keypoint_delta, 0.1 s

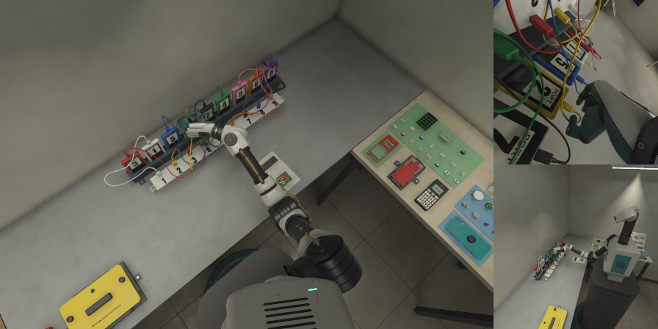R -222 952 588, -56 0 83, -83 1 -56, 12, tips 18 28 107, 18 66 107, 6 44 73, -10 40 65, -21 39 59. Base. Camera 1143, 1 93 38, 100 -1 0

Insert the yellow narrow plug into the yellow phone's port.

R506500490497500498504500503t500501499i500499501m500500500r500500501l500500500 B500500500
